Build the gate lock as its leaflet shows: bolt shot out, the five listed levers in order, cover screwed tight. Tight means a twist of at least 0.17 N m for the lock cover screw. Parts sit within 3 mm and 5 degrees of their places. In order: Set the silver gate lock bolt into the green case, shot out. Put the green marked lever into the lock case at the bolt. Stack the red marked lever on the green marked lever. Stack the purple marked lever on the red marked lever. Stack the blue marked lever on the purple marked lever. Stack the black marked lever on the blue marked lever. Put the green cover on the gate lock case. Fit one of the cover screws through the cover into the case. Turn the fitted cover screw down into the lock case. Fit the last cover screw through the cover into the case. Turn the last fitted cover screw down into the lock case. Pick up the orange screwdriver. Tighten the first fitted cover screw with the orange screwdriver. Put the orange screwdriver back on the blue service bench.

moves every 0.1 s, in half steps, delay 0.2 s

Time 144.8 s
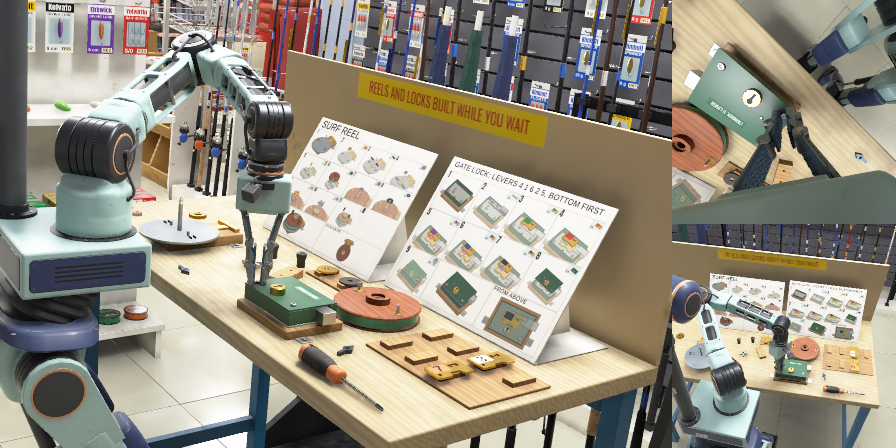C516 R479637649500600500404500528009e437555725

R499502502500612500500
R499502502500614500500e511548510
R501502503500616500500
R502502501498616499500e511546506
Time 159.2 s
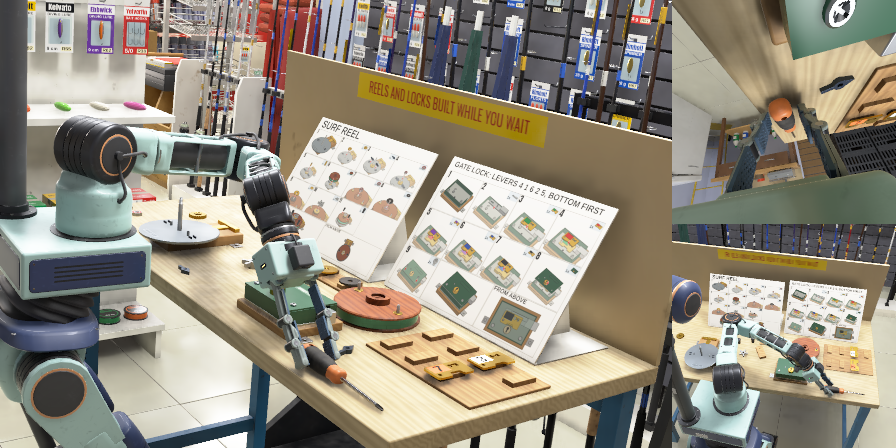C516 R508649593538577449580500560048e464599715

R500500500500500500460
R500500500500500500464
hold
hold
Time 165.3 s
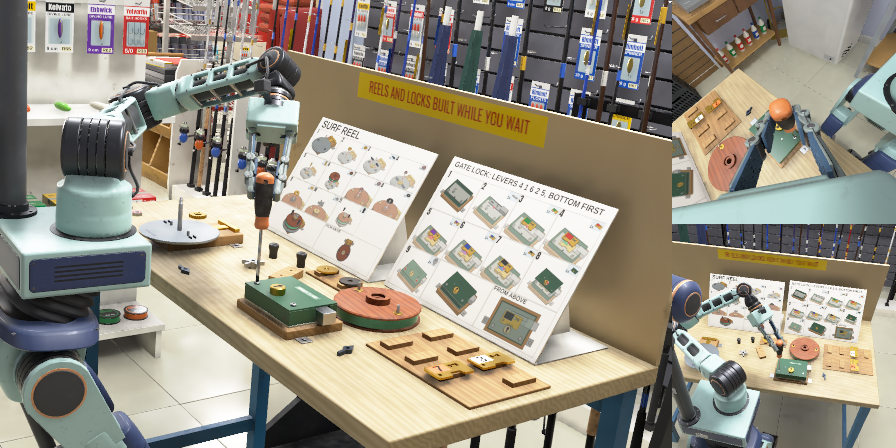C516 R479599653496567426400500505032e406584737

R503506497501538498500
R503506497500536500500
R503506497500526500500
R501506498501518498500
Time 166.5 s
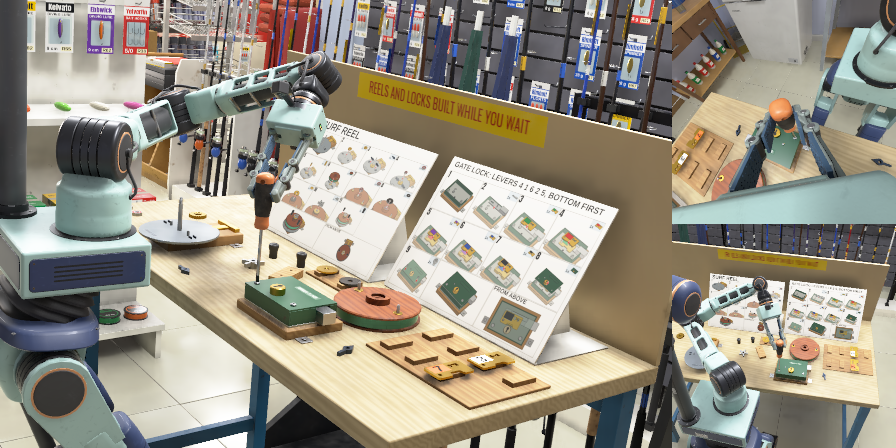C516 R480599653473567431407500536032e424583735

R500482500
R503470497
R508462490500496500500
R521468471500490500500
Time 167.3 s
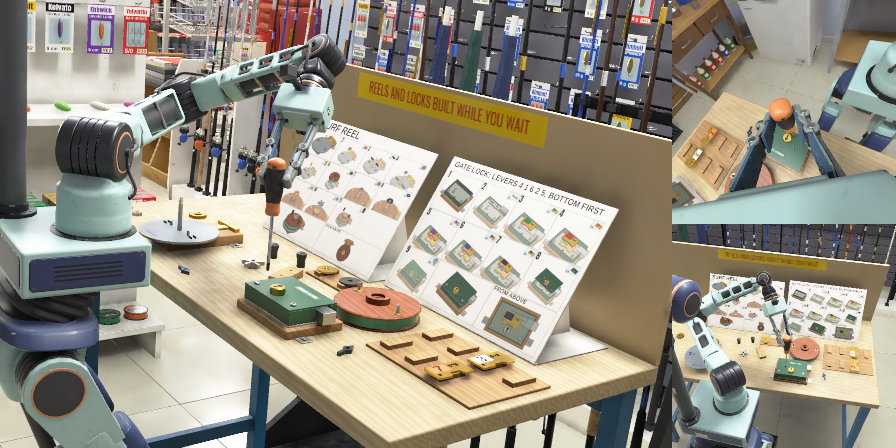C516 R489590640484568428402500522032e429574733

R541516444496478499500
R524516468498486499500
R510512489
R503508499
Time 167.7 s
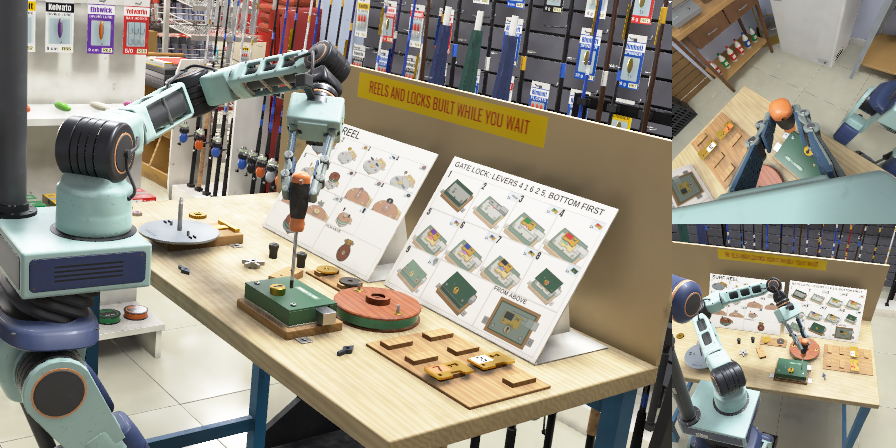C516 R497593630493567426400500509032e433571731

hold
hold
hold
R501510498500496500500e497512503
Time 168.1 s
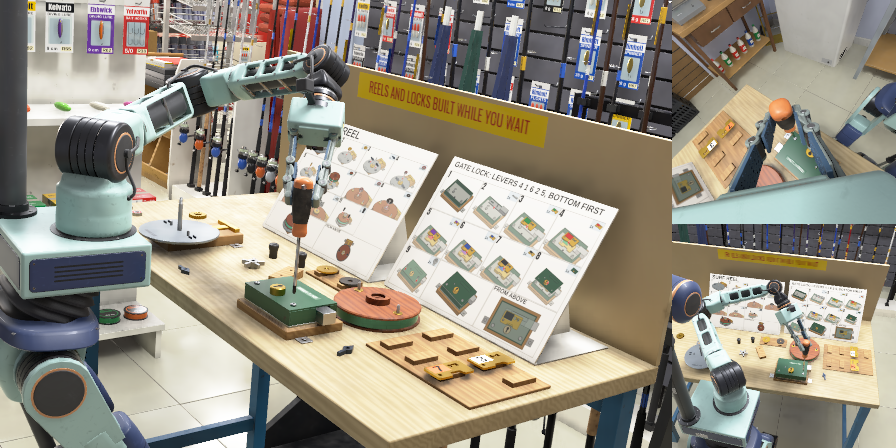C516 R497594630493567426400500509032e433571731

R501520496500494500500e494514504
R501518498
R500510500
R500506500
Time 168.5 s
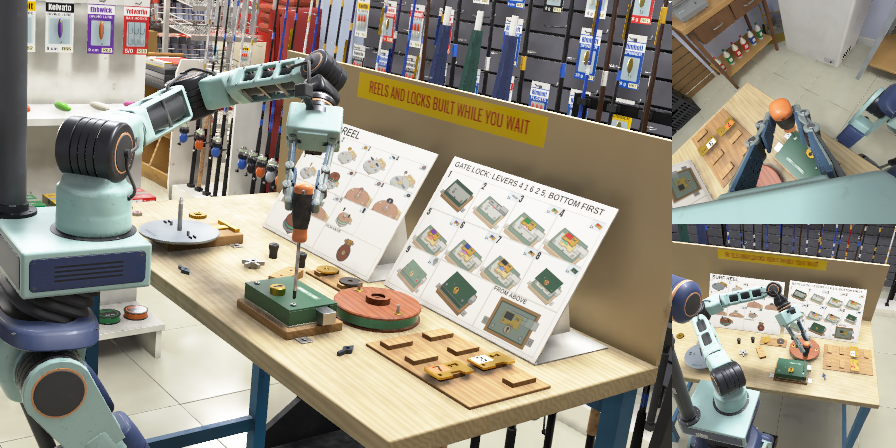C516 R497597629495567426400500506032e432573732

R500506500
R500508500
R500508500
R500508500
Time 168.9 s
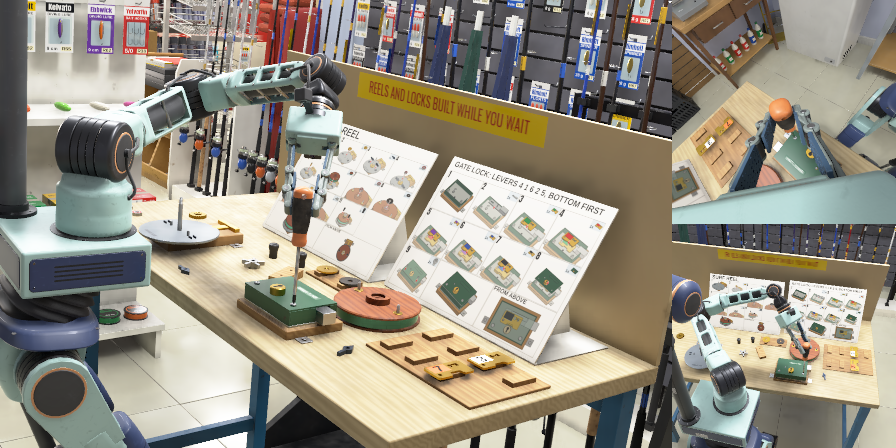C516 R497598629495567426400500506032e432574732

R500508500
hold
R501508498
hold
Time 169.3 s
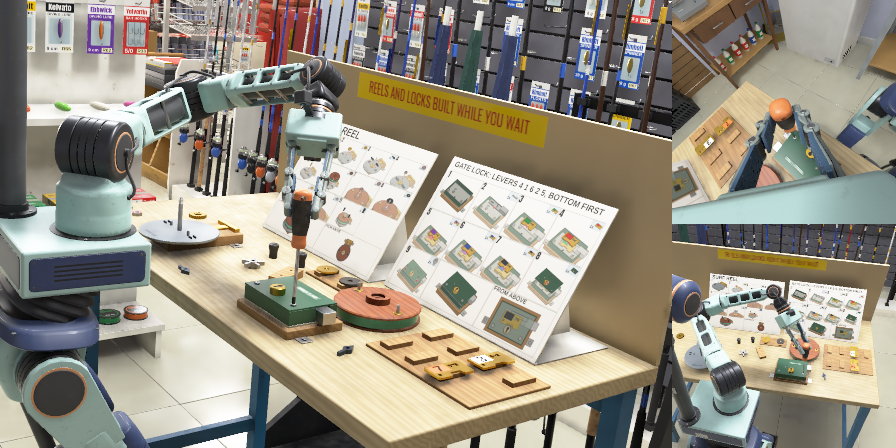C516 R497599629495567426400500506032e432574732

hold
R503508499500514500500
R503508499500528500500
R505508498500534500500
R503508497500534500500
R503508497501534498500
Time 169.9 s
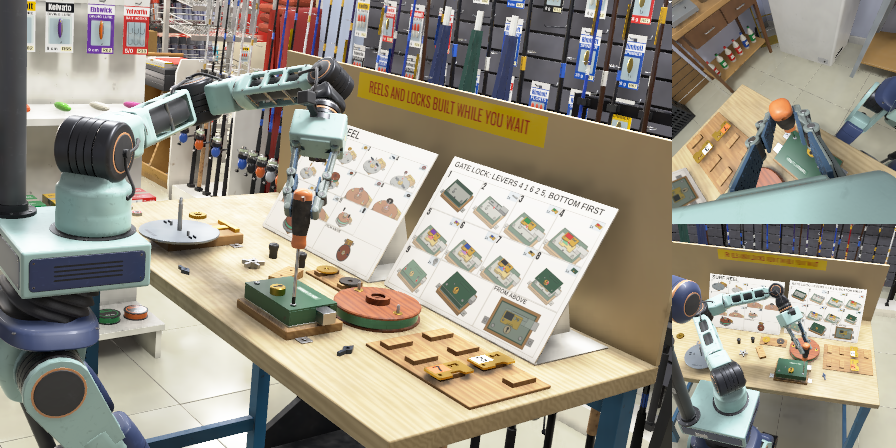C516 R497599629485567427402500519032e440576729

R501508496501536498500
R504508495501536498500e561510466
R504508495500536500500e559512464
R503508497500536500500e558510461
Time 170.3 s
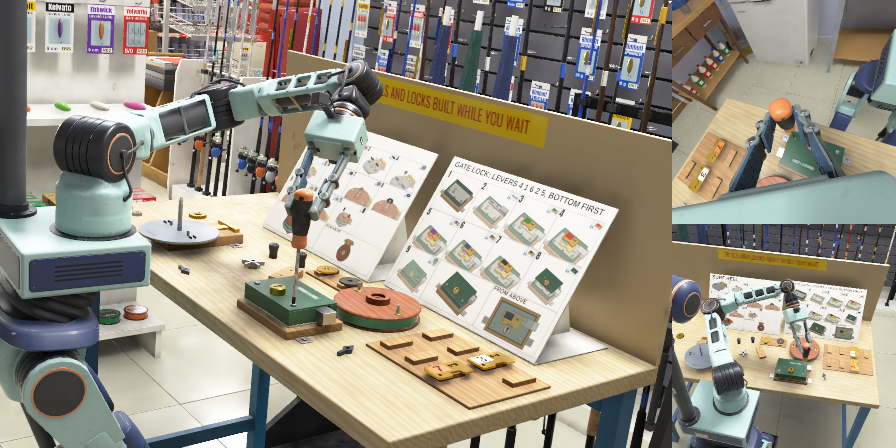C516 R498599629468567433410500543032e453577723

R501508496499536497500
R499508496499538497500
R502508494499536497500e544490460
R500500500500490500500e482502515
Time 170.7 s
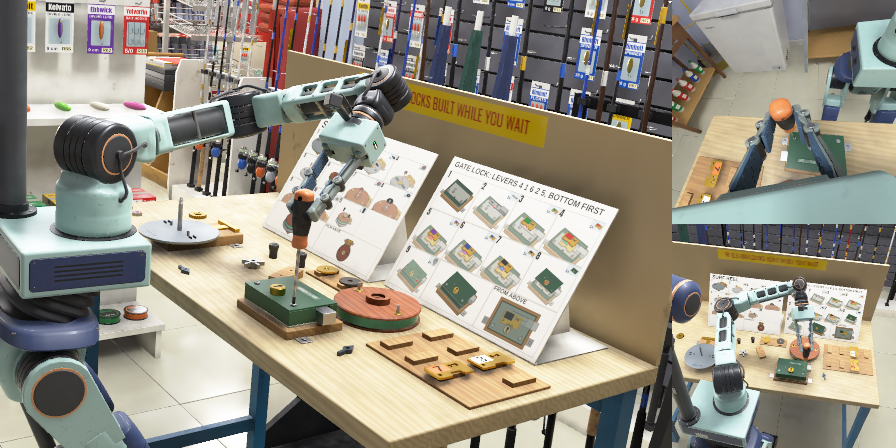C516 R499598629450567445426500567032e464577714

R499500502
hold
hold
hold
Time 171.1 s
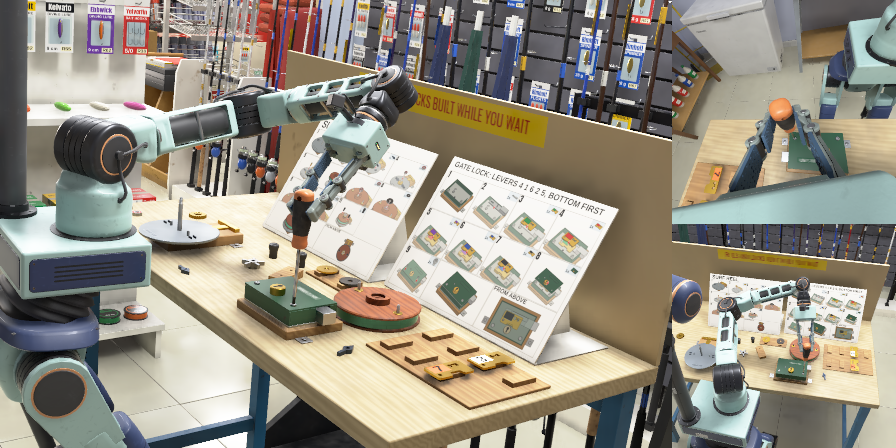C516 R499598629453567442423500563032e462577716

R500492500
R500482500
R500468500
R501458498499502496500
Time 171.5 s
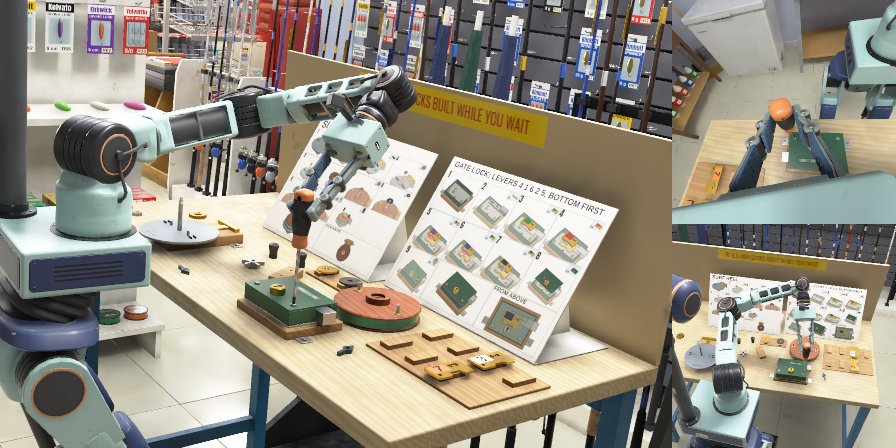C516 R499597628452567443423499564032e463576716

R501464490499508485500
R502478482499518472500
R506494472499526461500
R509508467497532454500e519498483
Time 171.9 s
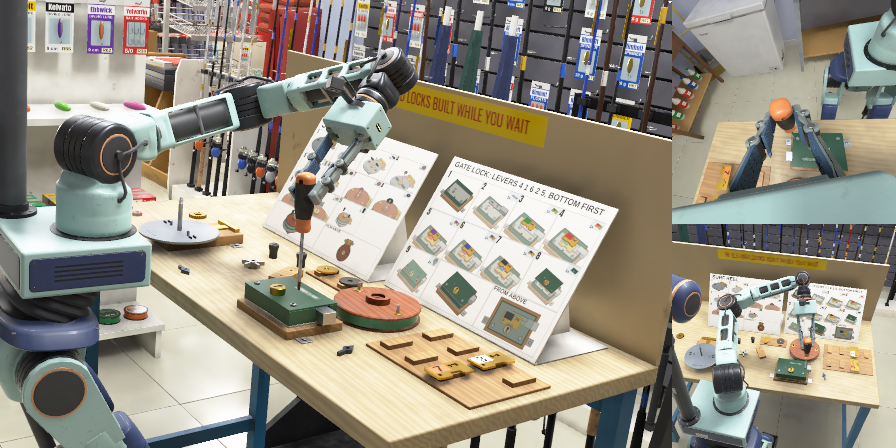C516 R499590627456572446428508569032e464571714

R508518467498536451500e518504485
R507522467498538451500e515504486
R507526467499538453500e512506489
R510532465499538453500e515512488
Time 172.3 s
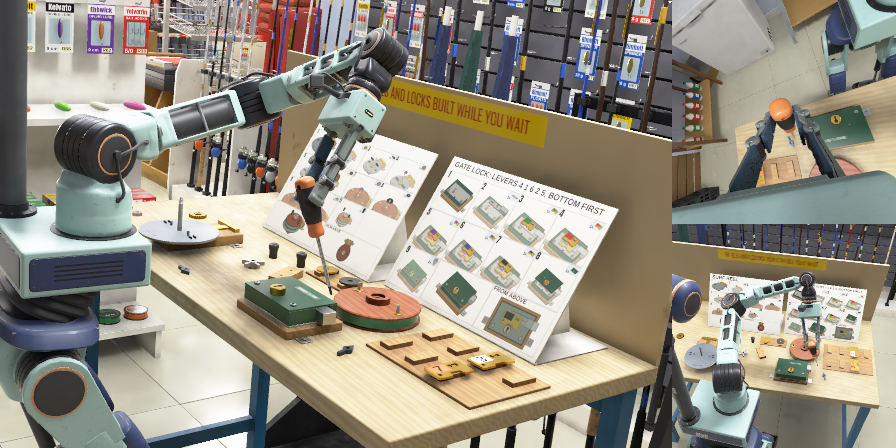C516 R501593619471584455456530584032e467570710

R510536465499540453500e511516493
R508540467499540453500e510526495
R508544467498540453500e507532498
R508550465498542453500
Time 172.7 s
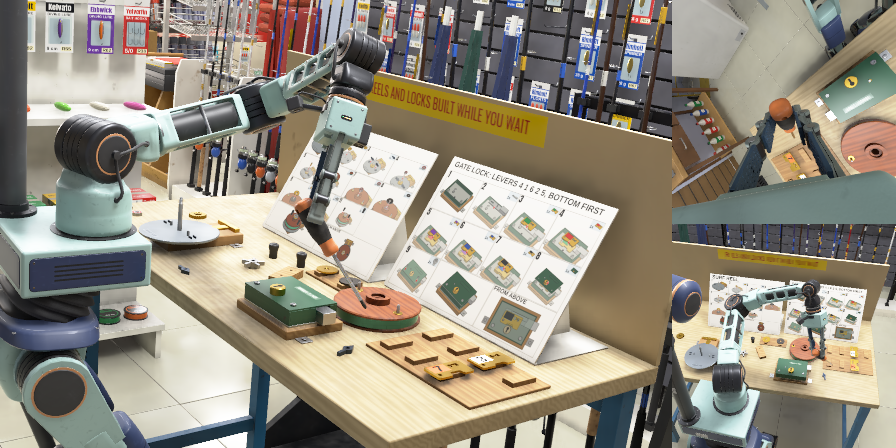C516 R503599613487591460491539592032e470574708

R510558465498542453500
R509562467497538454500
R509568467498538453500e494556511
R509572467500540451500
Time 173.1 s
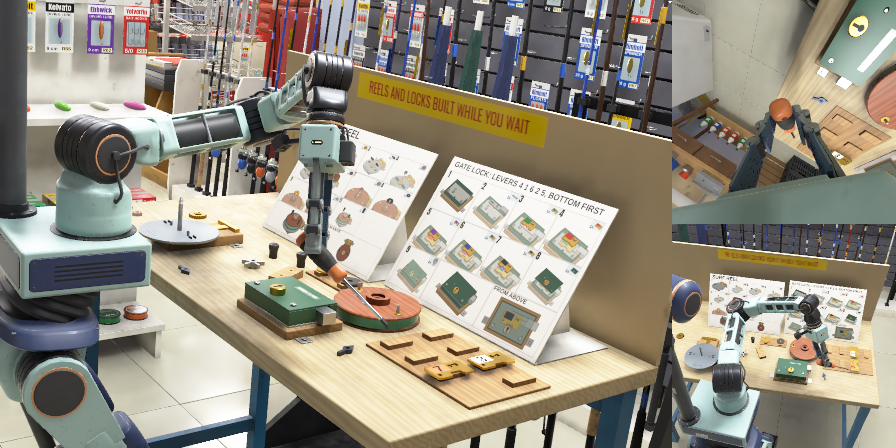C516 R505611605507591460533536587032e470582709

R510574465500538451500e488566509
R509574467499536453500e484568509
R506574472501532456500e480562510
R505570479502524465500e478536515
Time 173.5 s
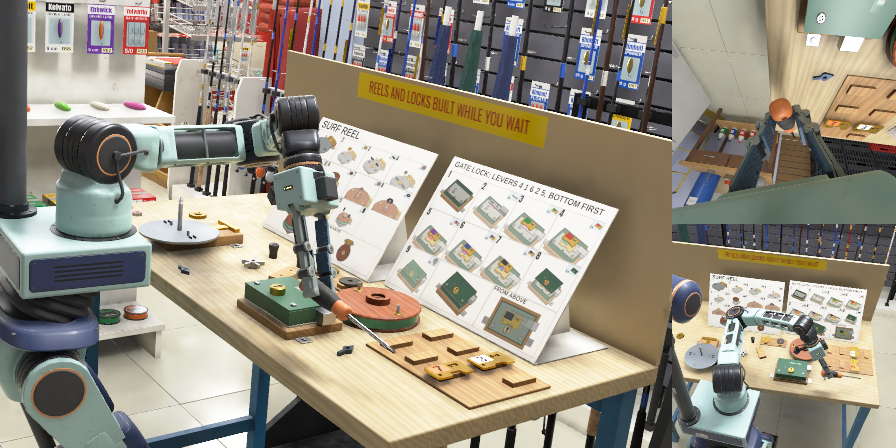C516 R507627597527585455567518572032e468596711

R503566486501514479500e482510515
R499560496501506492500e485510512
R499548502501502498500e490500509
R501536503e497480508
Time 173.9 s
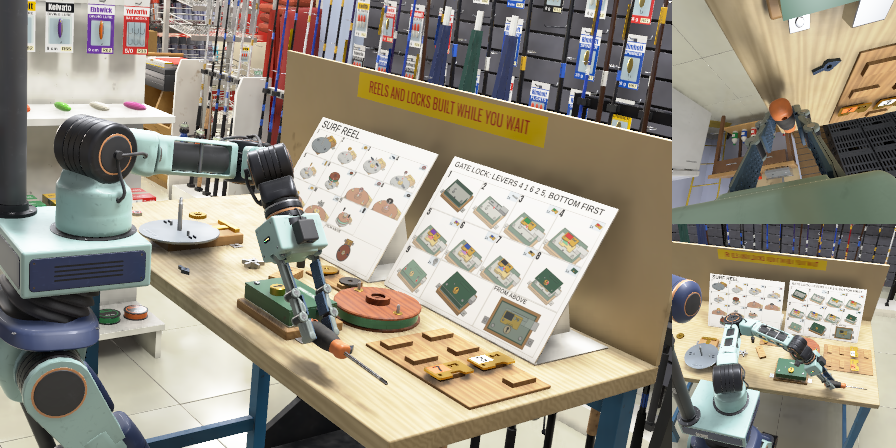C516 R508641593538578450580500560032e465601713

R501524503e498486506
R499512502e497500501
R500506500e499500502
hold
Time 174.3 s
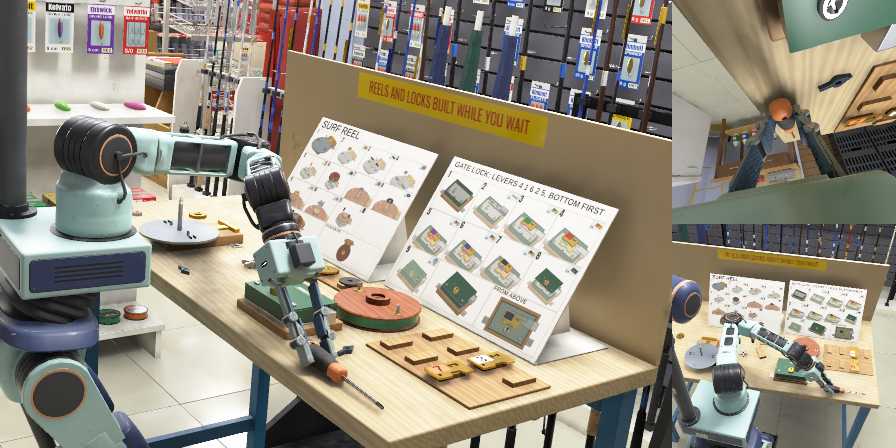C516 R508648593537578450580500560032e464599714

hold
hold
R500500500501500498518
hold
R500500500500500500500
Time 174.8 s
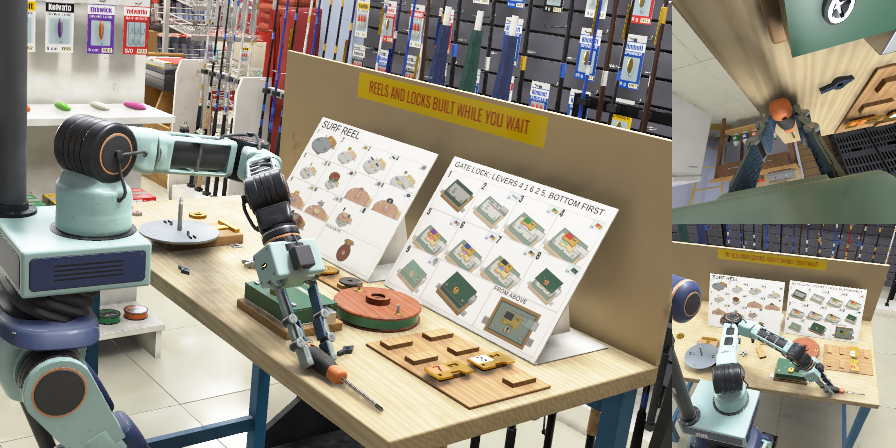C516 R508649593538578450580500560032e464599714

hold
hold
hold
R500496500
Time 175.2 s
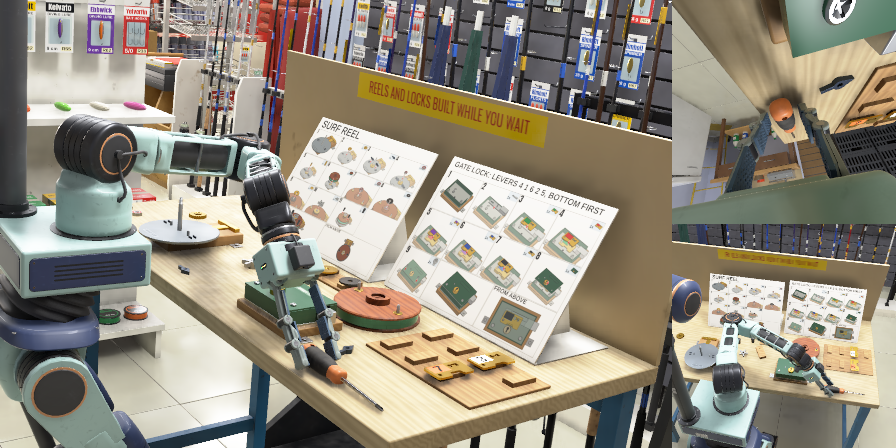C516 R508649593538578450580500560050e464599714

R500486500
R499470502
R499452502e504472501
R496434505e501466504
R493424508e499456504
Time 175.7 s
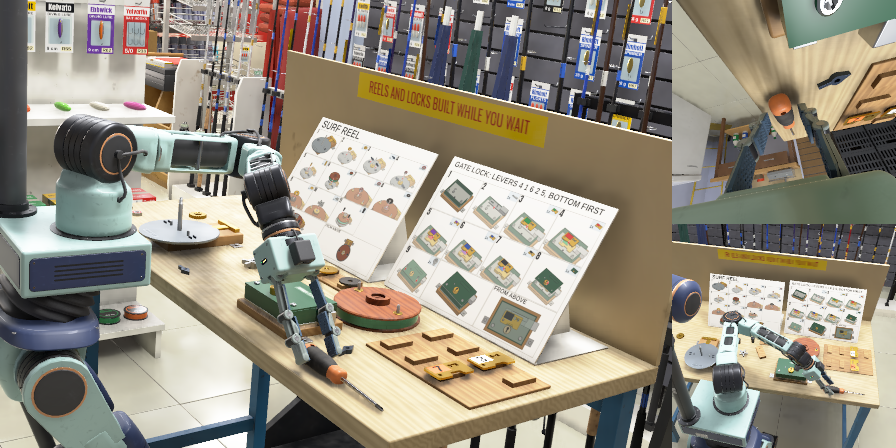C516 R508642593538578450580500560050e464595715

R492418512e494450511
R490418511
R492430512
R493452508e491474507
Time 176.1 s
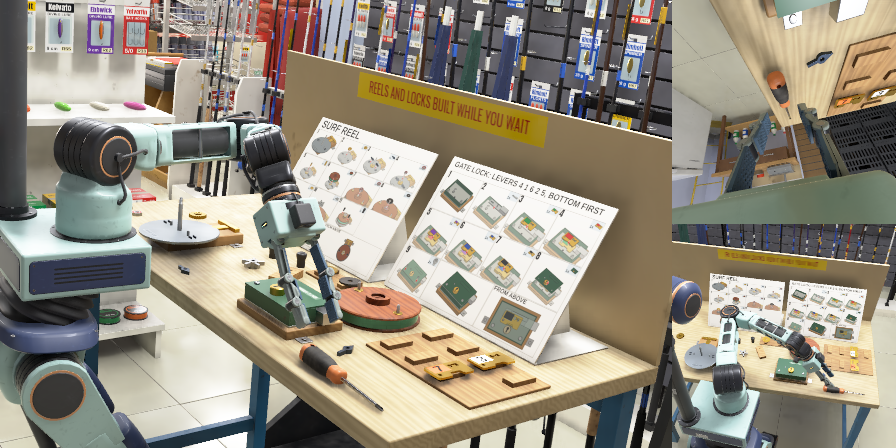C516 R506625596538578450580500560050e463584716

R496472505e497494501
R499490502e500502500
R500498500e500500500
Re499502502
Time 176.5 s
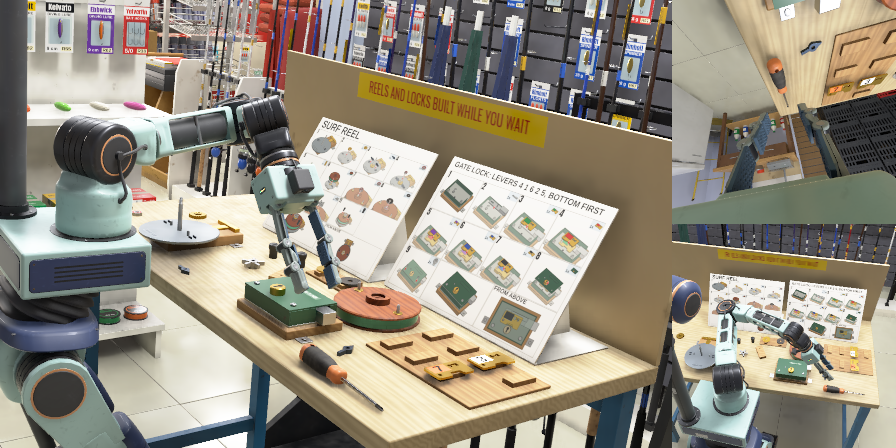C516 R505618597538578450580500560050e462581717

hold
hold
hold
hold
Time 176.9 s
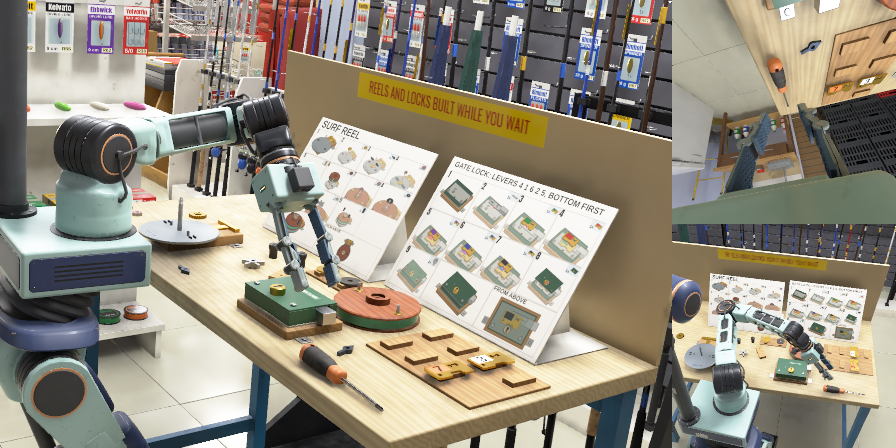C516 R505618597538578450580500560050e462581717

hold
hold
hold
hold
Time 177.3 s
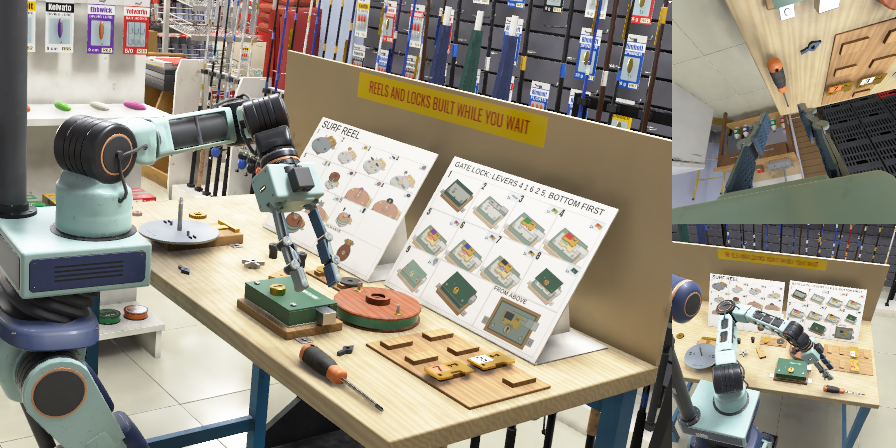C516 R505618597538578450580500560050e462581717

hold
hold
hold
hold
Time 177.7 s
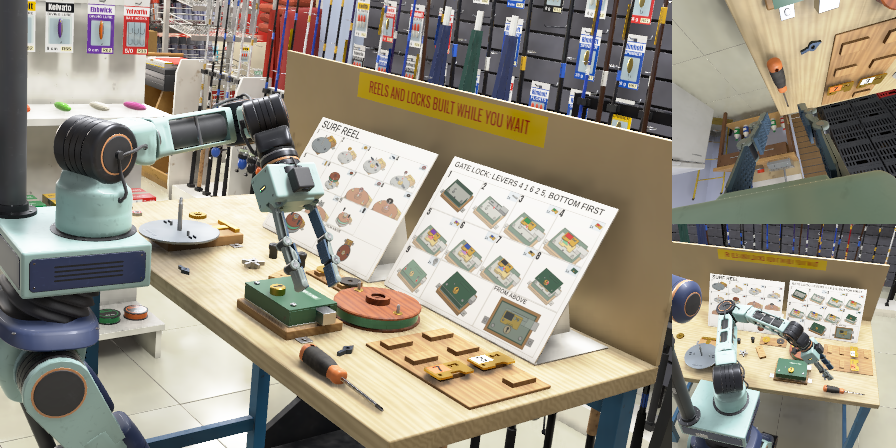C516 R505618597538578450580500560050e462581717

done
